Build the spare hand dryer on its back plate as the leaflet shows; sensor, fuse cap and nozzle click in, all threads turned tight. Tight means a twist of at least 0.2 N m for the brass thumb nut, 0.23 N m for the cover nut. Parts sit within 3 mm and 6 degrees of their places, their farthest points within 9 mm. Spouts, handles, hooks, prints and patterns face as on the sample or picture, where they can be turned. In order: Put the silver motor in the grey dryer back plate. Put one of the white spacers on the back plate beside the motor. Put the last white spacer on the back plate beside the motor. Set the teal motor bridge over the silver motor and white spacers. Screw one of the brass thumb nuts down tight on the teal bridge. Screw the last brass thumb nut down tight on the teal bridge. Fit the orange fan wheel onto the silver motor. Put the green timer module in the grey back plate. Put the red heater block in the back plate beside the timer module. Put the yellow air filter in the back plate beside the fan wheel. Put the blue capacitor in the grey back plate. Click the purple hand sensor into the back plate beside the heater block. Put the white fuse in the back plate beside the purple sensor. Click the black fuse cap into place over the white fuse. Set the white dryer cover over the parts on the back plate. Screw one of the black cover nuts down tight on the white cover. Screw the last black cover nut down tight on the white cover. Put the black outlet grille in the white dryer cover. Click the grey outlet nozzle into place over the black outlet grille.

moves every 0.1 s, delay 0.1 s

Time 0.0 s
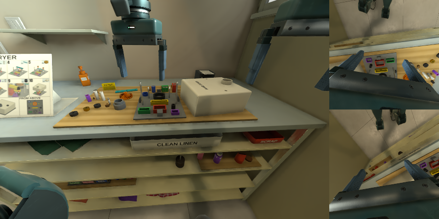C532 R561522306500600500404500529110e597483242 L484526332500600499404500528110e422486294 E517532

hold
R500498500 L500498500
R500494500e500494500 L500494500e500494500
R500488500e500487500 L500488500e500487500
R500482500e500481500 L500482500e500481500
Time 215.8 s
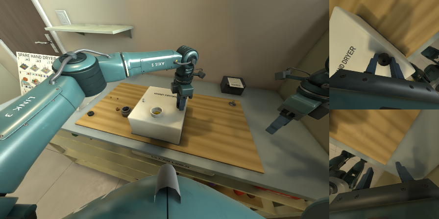C543 R592575308500600500589500547064e635532247 L517588348499600500501500400033e452532313 E501543

L500502500501554499500
L500502500501554499500
L500502500501554500500
L500502500501554499500
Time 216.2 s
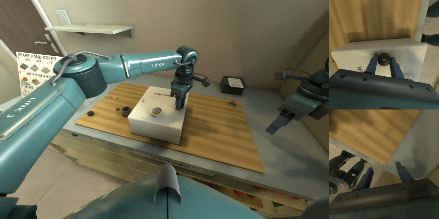C543 R592575308500600500589500547064e635532247 L517588348499600500431499428033e452534313 E501543

L500502500501553499500
L500502500501553499500
L500502500501554499500
L500502500501554499500
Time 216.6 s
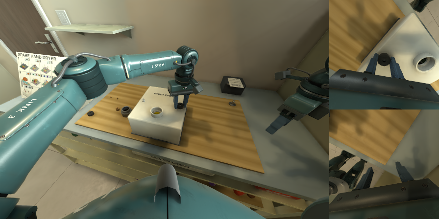C543 R592575308500600500589500547064e635532247 L517588348499600500400499496033e451535313 E501543

L500502500501554499500
L500502500500552499500
L500502500500545499500
L500502500500535499500
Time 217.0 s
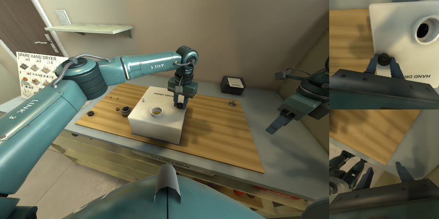C543 R592575308500600500589500547064e635532247 L517588348499600501423499563033e451535314 E501543

L500502500500521499500
hold
hold
hold
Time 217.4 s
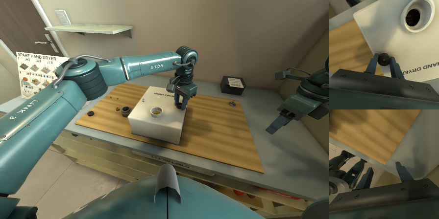C543 R592575308500600500589500547064e635532247 L517588348500600500435499576033e451536314 E501543

L500502500500500499510
L500502500500500499508
hold
hold
L500499500500493500500
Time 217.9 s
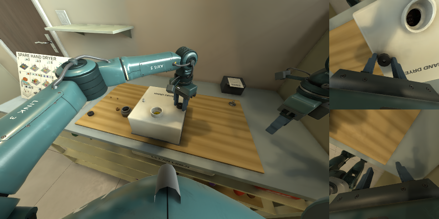C543 R592575308500600500589501547064e635532247 L517589348500600500435500576041e451536314 E501543

L500499500500480500500
L500500500500466500500
L500500500500454500500
L500500500499447500500
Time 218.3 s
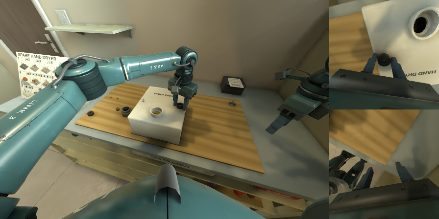C543 R592575308500600500589500547064e635532247 L517588348500600501413500549041e451535314 E501543

L500499500499445500500
L500500500500444500500
L500500500500444500500e499494499
L500500500500444500500
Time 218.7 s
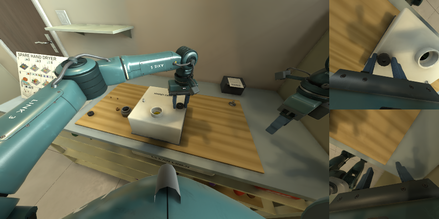C543 R592575308500600500589500547064e635532247 L517588348499600501404500471041e451534313 E501543

L500499500500444500500
L500500500499445500500
L500500500499445500500
L500500500500444500500
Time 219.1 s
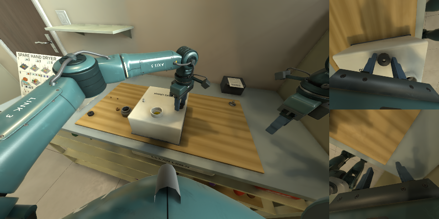C543 R592575308500600500589500547064e635532247 L517588348499600500455499411041e451533313 E501543

L500499500500444500500
L500499500500445500500
L500500500500444500500
L500500500500444500500
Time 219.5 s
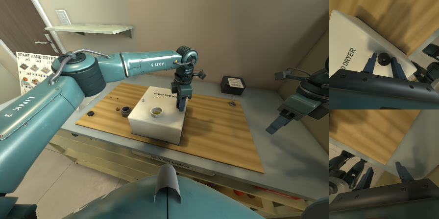C543 R592575308500600500589500547064e635532247 L517588348499600500534500406041e451532313 E501543

L500500500500445500500
L500500500500445500500
L500500500499444500500
L500500500499444499500
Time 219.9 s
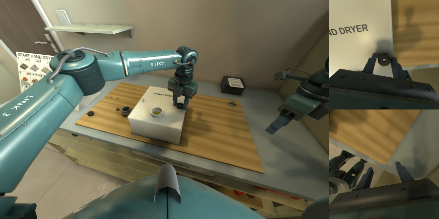C543 R592575308500600500589500547064e635532247 L517588348500600500592500460041e451531313 E501543

L501500500500445500500e500492498
L500500500500445500500
L501499499500444500500
L500499500499444500500
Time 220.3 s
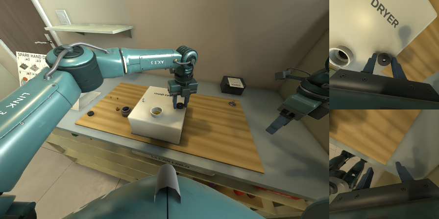C543 R592575308500600500589501547064e635532247 L517588348501600500592500539041e451528313 E501543

L500500500499445500500
L500500500499445500500
L501500500500444500500
L500500500500449500500
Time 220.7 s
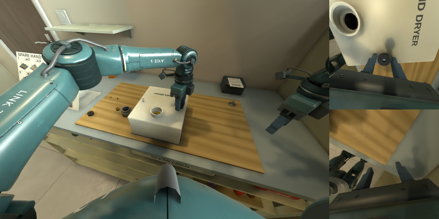C543 R592575308500600500589500546064e635532247 L518588348501600500536500593041e452525312 E501543

L500500500499458500500
L500500500499472500482
L500500500500487500500
L500501500
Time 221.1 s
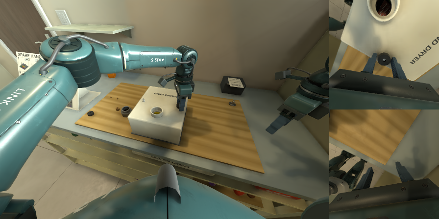C543 R592575308500600500589500547064e635532247 L518588348500600500483500599035e452524312 E501543

hold
hold
hold
L500500500500507500500
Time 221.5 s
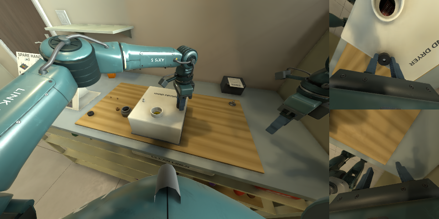C543 R592575308500600500589500547064e635532247 L518588348500600500482500598032e452524312 E501543

L500500500500520500500
L500500500501535500500
L500500500501547500500
L500500500501553500500
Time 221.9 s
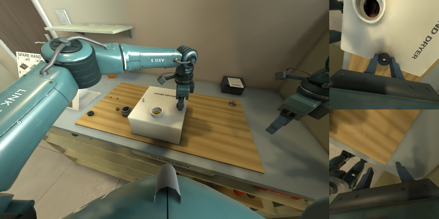C543 R592575308500600500589501547064e635532247 L517588348500600500528500596032e452526312 E501543

L500500500501555500500
L500500500501556500500
L500500500501556499500
L500500500501556499500
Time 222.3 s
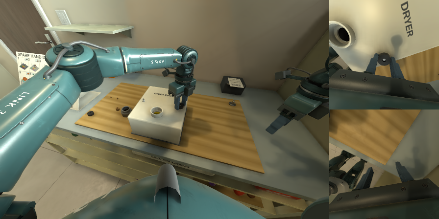C543 R592575308500600500589501547064e635532247 L517588348500600499589501546032e452528312 E501543

L500500500501556499500
L500500500501556499500
L500500500501556499500
L500500500501556499500
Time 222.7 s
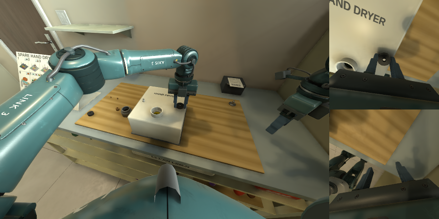C543 R592575308500600500589501547064e635532247 L517588348499600499594501467032e452530313 E501543

L500500500501556499500
L500500500500556499500
L500500500500556499500
L501500500500556499500
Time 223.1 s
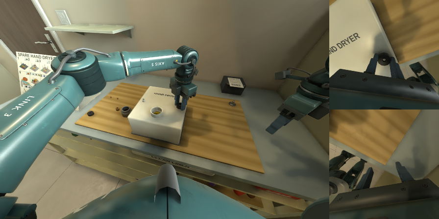C543 R592575308500600500589501547064e635532247 L517588348499600500540500408032e452532313 E501543

L501500500500556499500
L501500500500556499500
L501500500500556499500
L501500500500556499500
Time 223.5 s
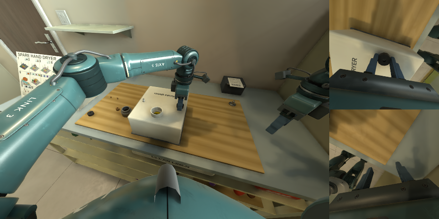C543 R592575308500600500589500547064e635532247 L517588348498600500461500408032e452533313 E501543

L500500500500557499500
L500500500500556499500
L500500499500556499500
L500500499500556499500
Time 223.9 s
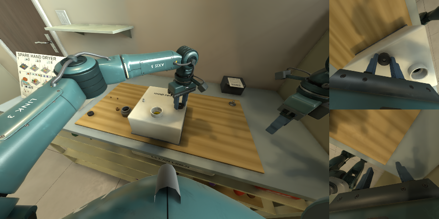C543 R592575308500600500589501547064e635532247 L517588348499600501410499456032e451534313 E501543

L500500499500556499500
L500500499500556499500
L500500499500556499500
L500500499500551499500
